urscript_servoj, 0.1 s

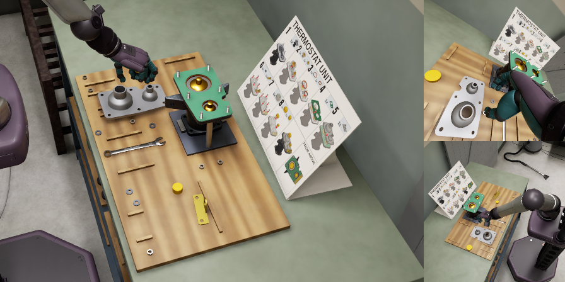R joints -66 44 -41 124 -13 -6 67, 458 170 949, 0 7 -100, 98 -22 -2, 50, tips 15 15 124, 24 79 125, 6 80 125, -10 41 65, -21 38 60. Torso joints 781. Base. Camera 175 -1045 2104, 26 61 -75, 94 -35 5
servoj([-1.1516, 0.7656, -0.7204, 2.1575, -0.2231, -0.1023, 1.1720])
rq_move(123)
set_thumb([0.015, 0.015, 0.124])
set_index([0.024, 0.079, 0.125])
set_middle([0.006, 0.080, 0.125])
set_ring([-0.010, 0.041, 0.065])
set_little([-0.021, 0.038, 0.060])
set_torso([0.781])
set_base([0.000, 0.000, 0.0000])

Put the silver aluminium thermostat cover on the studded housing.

servoj([-1.2932, 0.9309, -0.7233, 2.1827, -0.1909, -0.2566, 1.1456])
rq_move(122)
set_thumb([0.015, 0.014, 0.124])
set_middle([0.006, 0.079, 0.125])
set_little([-0.021, 0.039, 0.060])
